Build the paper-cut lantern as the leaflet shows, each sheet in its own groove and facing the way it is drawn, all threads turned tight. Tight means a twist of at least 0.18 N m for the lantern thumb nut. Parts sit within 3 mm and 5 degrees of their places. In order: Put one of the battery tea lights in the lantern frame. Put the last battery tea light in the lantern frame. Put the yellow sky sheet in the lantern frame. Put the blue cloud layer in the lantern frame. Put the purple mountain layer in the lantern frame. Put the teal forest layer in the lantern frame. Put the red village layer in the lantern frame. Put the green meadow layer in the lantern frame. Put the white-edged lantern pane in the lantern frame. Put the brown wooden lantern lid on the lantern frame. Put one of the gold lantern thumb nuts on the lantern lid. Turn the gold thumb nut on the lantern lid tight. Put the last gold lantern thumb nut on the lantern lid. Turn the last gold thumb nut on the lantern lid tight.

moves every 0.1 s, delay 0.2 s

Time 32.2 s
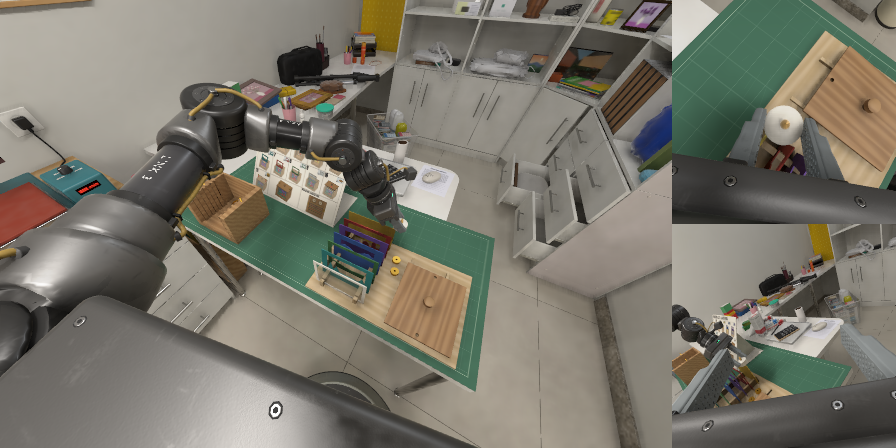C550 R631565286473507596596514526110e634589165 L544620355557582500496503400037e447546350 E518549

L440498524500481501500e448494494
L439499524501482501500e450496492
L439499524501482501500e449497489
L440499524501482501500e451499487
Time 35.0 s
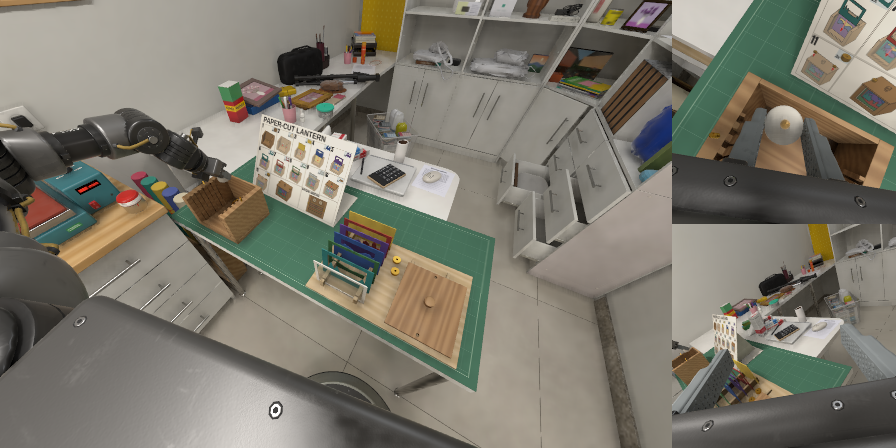C550 R631565286473508596596514526110e634589165 L402620409505580559597510479037e367548317 E518549

L500511502
L501528503
L501544505
L501551505
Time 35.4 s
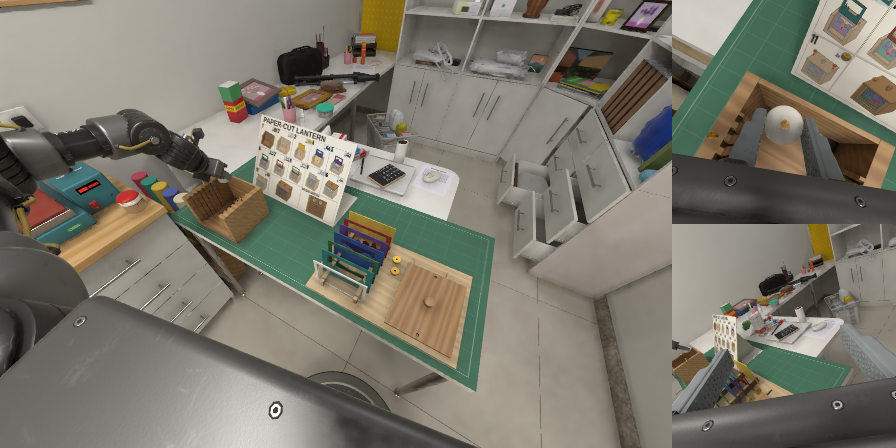C550 R631565286473507596596514526110e634589165 L402620409504581559597510479037e367548317 E518549

L499549505
L500543504
L500536504e511514510
L501530504e512511511
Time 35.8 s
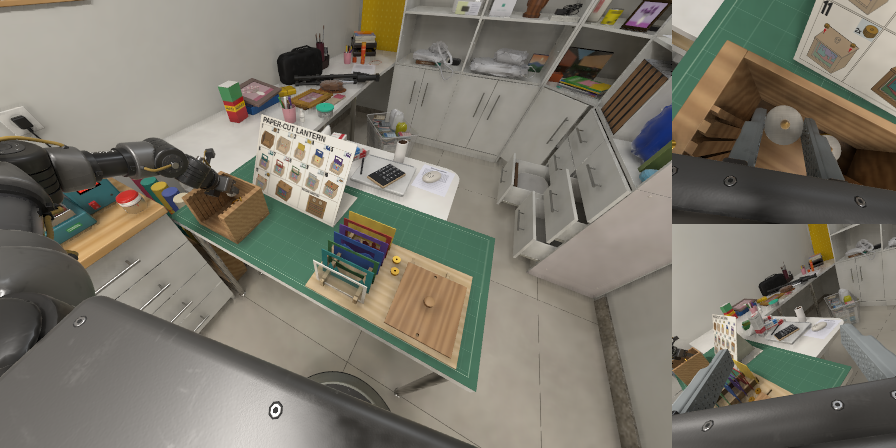C550 R631565286473508596596514526110e634589165 L402640411504581559597510479037e371554321 E518549

L500521503
L500511502
hold
hold
